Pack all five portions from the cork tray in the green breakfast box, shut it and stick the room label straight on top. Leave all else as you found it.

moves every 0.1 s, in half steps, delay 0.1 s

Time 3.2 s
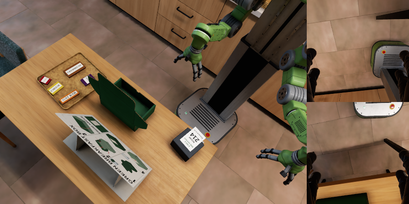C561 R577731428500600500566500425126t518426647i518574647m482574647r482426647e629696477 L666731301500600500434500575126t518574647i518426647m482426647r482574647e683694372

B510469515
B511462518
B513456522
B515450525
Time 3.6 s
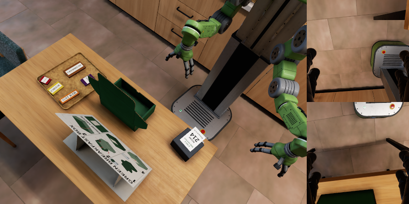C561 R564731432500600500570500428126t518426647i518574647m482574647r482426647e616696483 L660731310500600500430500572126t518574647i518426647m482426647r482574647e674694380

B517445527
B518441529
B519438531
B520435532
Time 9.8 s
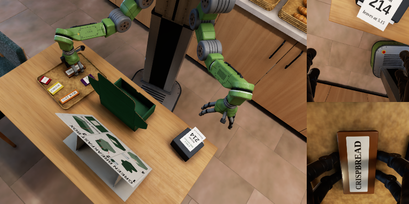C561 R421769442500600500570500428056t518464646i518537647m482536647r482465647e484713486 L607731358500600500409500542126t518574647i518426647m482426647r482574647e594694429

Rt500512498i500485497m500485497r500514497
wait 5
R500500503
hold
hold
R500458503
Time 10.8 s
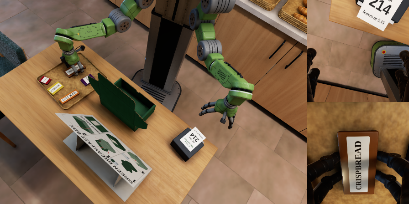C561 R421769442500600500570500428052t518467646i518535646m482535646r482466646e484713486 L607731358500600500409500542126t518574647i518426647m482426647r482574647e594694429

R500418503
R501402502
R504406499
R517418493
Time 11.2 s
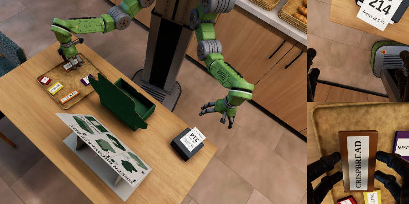C561 R421755443500600500570500428052t518467646i518535646m482535646r482466646e484708486 L607731358500600500409500542126t518574647i518426647m482426647r482574647e594694429

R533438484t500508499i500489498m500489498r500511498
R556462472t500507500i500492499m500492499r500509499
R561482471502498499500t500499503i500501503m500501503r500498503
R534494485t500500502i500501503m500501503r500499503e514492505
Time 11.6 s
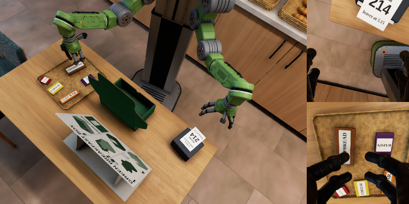C561 R428742439500600500570500428023t518480644i518519643m482519643r482482643e486702486 L607731358500600500409500542126t518574647i518426647m482426647r482574647e594694429

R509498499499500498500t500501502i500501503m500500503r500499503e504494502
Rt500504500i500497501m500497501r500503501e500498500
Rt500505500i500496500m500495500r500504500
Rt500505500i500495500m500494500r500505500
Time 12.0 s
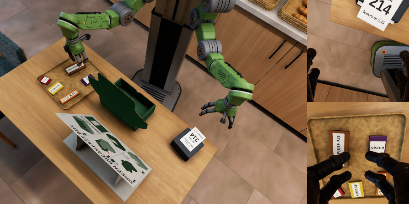C561 R433741437500600500570500429022t518481647i518520647m482519647r482481647e488701486 L607731358500600500409500541126t518574647i518426647m482426647r482574647e594694429

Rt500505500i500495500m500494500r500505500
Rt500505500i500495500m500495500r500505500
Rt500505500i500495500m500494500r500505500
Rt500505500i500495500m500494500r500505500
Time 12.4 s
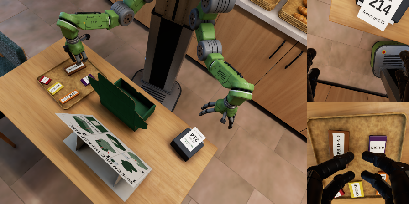C561 R433741437500600500570500429009t518488647i518514647m482512647r482487647e487701486 L607731358500600500409500542126t518574647i518426647m482426647r482574647e594694429

Rt500505500i500495500m500494500r500505500
R500500503t500501500i500499500m500500499r500499500
R485506513500504500500t500491500i500507500m500509500r500493500
R464514528500510500500t500485500i500513500m500516500r500486500
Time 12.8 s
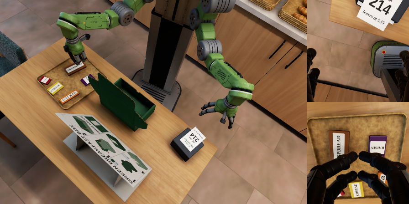C561 R432741437500600500570500429001t518492647i518510647m482507646r482490647e487701486 L607731358500600500409500542126t518574647i518426647m482426647r482574647e594694429

R449520539500512500500t500482500i500517500m500519500r500483500
R448520540500512500500t500482500i500519500m500519500r500481500
R465514530500508500500t500482500i500519500m500519500r500481500
R485504513500504503500t500482500i500519500m500519500r500481500
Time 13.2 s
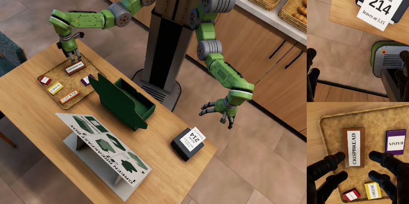C561 R422746445501600500564499423042t518470647i518528647m482528647r482471647e484703486 L607731358500600500409500542126t518574647i518426647m482426647r482574647e594694429

Rt500487500i500514500m500514500r500486500
hold
hold
R501500502m500502500
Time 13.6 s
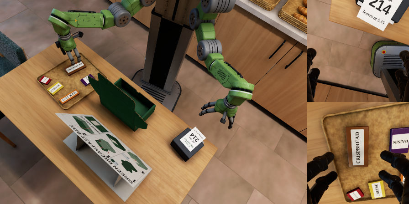C561 R421746445500600500563500422073t518455647i518544647m482544647r482456647e483704486 L607731358500600500409500542126t518574647i518426647m482426647r482574647e594694430

hold
R502500503
hold
hold
R501530502
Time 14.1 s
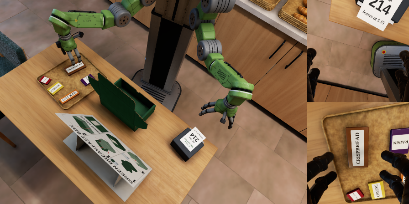C561 R421746445500600500563500422074t518455647i518545647m482545647r482455647e484704487 L607731358500600500409500542126t518574647i518426647m482426647r482574647e594694429

R501562502
R501574502
R501570502
R501556502
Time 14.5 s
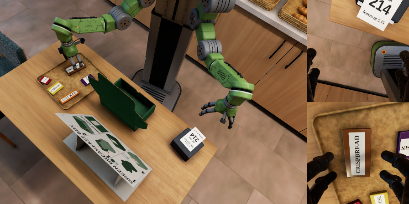C561 R422757445500600500563500422074t518455647i518545647m482545647r482455647e485709487 L607731358500600500409500542126t518574647i518426647m482426647r482574647e594694429

R500542503
R500532503
R501524502
R501514502
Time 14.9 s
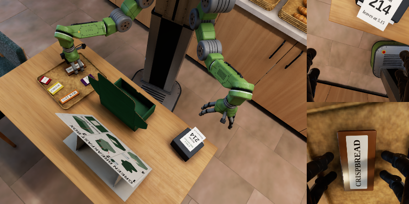C561 R421768445500600500563500422074t518455647i518545647m482545647r482455647e485713488 L607731358500600500409500542126t518574647i518426647m482426647r482574647e594694430

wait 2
Rt500503500i500498500m500498500r500502500
Rt500505500i500495500m500495500r500505500
hold
Rt500505500i500495500m500495500r500505500
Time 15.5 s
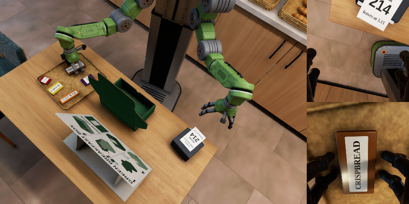C561 R422769445500600500563500422073t518456647i518545647m482545647r482455647e486714488 L607731358500600500409500542126t518574647i518426647m482426647r482574647e594694429

Rt500505500i500495500m500495500r500505500
Rt500505500i500495500m500495500r500505500
Rt500505500i500495500m500495500r500505500
Rt500505500i500495500m500495500r500505500
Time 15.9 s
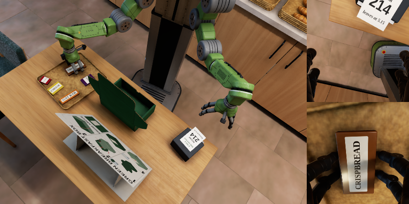C561 R422769445500600500563500422060t518463647i518539647m482539647r482461647e486714488 L607731358500600500409500542126t518574647i518426647m482426647r482574647e594694429

Rt500505500i500495500m500495500r500505500
Rt500500499i500499500m500499500r500505500
Rt500501500i500499500m500499500r500501500
Rt500505499i500493499m500493499r500506499
Rt500510499i500488498m500487498r500511498
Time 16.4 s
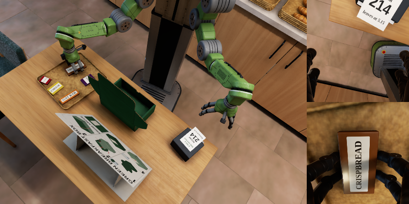C561 R422769445500600500563500422055t518466647i518537647m482537647r482465647e486714488 L607731358500600500409500542126t518574647i518426647m482426647r482574647e594694429

Rt500511498i500484497m500484497r500514497
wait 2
R501460502
R501418502
R500400500
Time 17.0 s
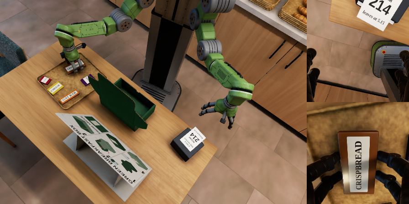C561 R422763445499600500563500422052t518467647i518536646m482535646r482467646e486713488 L607731358500600500409500542126t518574647i518426647m482426647r482574647e594694429

R504404499
R517418493502498499500
R533436481
R557460469500496497500
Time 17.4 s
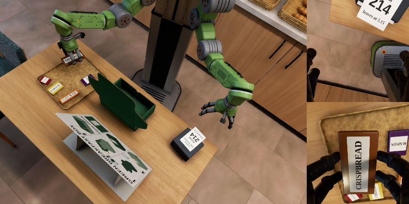C561 R424745444499600500563501423052t518467647i518536646m482535646r482467646e485705487 L607731358500600500409500542126t518574647i518426647m482426647r482574647e594694429

R577482460499494498500
R587494453500494500500
R590496450
R593498451499496498500
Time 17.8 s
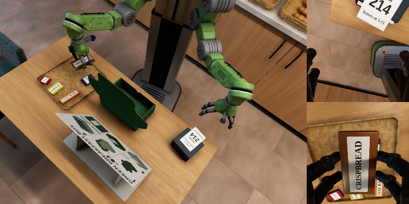C561 R438741436499600500566501425052t518467647i518536646m482535646r482467646e490703488 L607731358500600500409500542126t518574647i518426647m482426647r482574647e594694429

R593500451499494498500
R590500447499494498500
R588500444499494498500
R586498441498494497500
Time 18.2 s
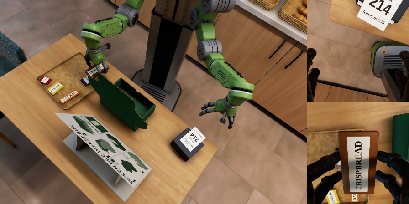C561 R461741423499600500569501428052t518467647i518536646m482535646r482467646e494705488 L607731358500600500409500542126t518574647i518426647m482426647r482574647e594694429

R583498438
R580498433499496498500
R577498430499494498500
R576498428499494498500
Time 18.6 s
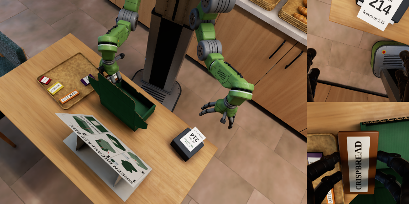C561 R478741409499600501572501430052t518467647i518536646m482535646r482467646e495705480 L607731358500600500409500542126t518574647i518426647m482426647r482574647e594694429

R575498426499494498500
R575498426498494497500
R573498427496494498500
R569502431497496500500
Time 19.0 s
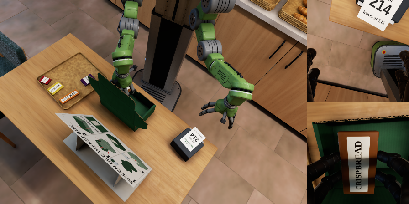C561 R495741392500600501575501434052t518467647i518536646m482535646r482467646e497705466 L608731358500600500409500542126t518574647i518426647m482426647r482574647e594694430

R563510437497496500500
R546528454496496498500
R526550474
R509568489
